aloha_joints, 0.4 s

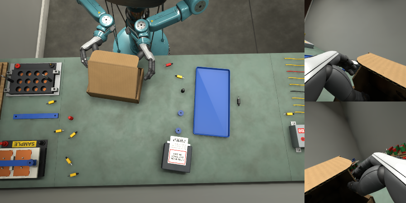R joints 7 14 -51 98 -78 -68 157, 477 -109 109, 91 30 -28, 38 -87 30, 0, tips 16 39 124, 21 57 126, 4 51 124. L joints 12 18 -58 98 -73 -73 158, 477 107 106, 90 -31 -30, -40 -86 -31, 64, tips 15 -7 125, 21 -90 123, 4 -83 125. Torso joints 355. Base. Camera 819 223 1007, -24 -4 -97, -16 99 0
[0.207, 0.319, -1.008, 1.714, -1.269, -1.272, 2.758, 0.67, 0.015, -0.007, 0.125, 0.021, -0.090, 0.123, 0.004, -0.083, 0.125, 0.116, 0.248, -0.882, 1.711, -1.363, -1.180, 2.737, 0.00, 0.016, 0.039, 0.124, 0.021, 0.057, 0.126, 0.004, 0.051, 0.124, 0.355, 0.000, 0.000, 0.000]

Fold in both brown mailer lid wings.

[0.182, 0.341, -1.009, 1.759, -1.276, -1.284, 2.746, 0.69, 0.015, -0.006, 0.124, 0.021, -0.088, 0.125, 0.004, -0.087, 0.125, 0.117, 0.248, -0.884, 1.708, -1.359, -1.176, 2.732, 0.00, 0.014, 0.046, 0.121, 0.020, 0.047, 0.122, 0.005, 0.049, 0.124, 0.355, 0.000, 0.000, 0.000]
